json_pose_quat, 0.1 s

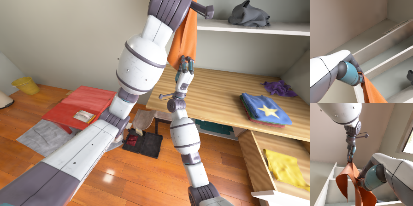R 765 -153 1122, 86 -8 51, -51 -26 82, 0, tips 21 48 154, 31 61 154, 6 59 154. L 796 -136 1385, 91 -33 -27, -25 9 -96, 0, tips 24 -50 154, 25 -68 155, 6 -56 152. Base. Head 0 46. Camera 228 0 1353, 69 0 -72, 0 -100 0
{"right": {"position": [0.765, -0.153, 1.122], "rotation": [0.544, 0.416, 0.273, 0.676], "gripper": 0.000, "thumb": [0.021, 0.048, 0.154], "index": [0.031, 0.061, 0.154], "middle": [0.006, 0.059, 0.154]}, "left": {"position": [0.796, -0.136, 1.385], "rotation": [0.347, -0.459, 0.650, -0.496], "gripper": 0.000, "thumb": [0.024, -0.050, 0.154], "index": [0.025, -0.068, 0.155], "middle": [0.006, -0.056, 0.152]}, "base": [0.000, 0.000, 0.000], "head": [0.000, 0.804]}

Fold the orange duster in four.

{"right": {"position": [0.765, -0.152, 1.122], "thumb": [0.025, 0.079, 0.140], "index": [0.028, 0.040, 0.145], "middle": [0.007, 0.051, 0.150]}, "left": {"position": [0.796, -0.136, 1.384], "thumb": [0.025, -0.083, 0.140], "index": [0.029, -0.044, 0.146], "middle": [0.007, -0.051, 0.149]}, "head": [0.001, 0.804]}
